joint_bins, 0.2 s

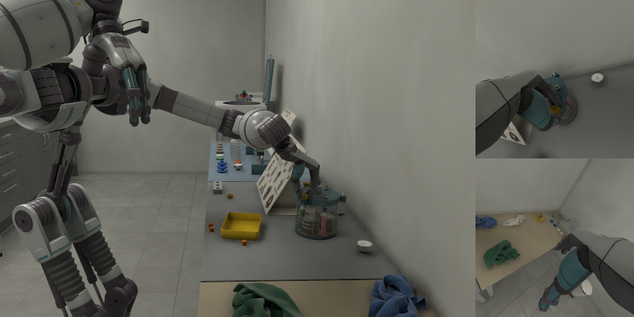R joints 126 81 -72 139 80 -115 90, 460 -388 1297, -1 1 -100, 75 -66 -1, 119, tips 21 -14 152, 30 130 154, 6 130 155. L joints 83 36 -69 101 32 -107 100, 765 173 969, 1 0 -100, -67 -75 -1, 19, tips 22 -38 153, 34 -77 154, 9 -78 154. Torso joints 505. Base. Camera 953 -1176 1417, -29 93 -24, 95 30 1

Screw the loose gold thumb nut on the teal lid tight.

128 128 128 128 128 128 128 255 128 128 128 128 128 128 128 128 128 128 148 125 140 137 185 61 8 129 127 128 128 128 128 128 128 128 128 128 128 128
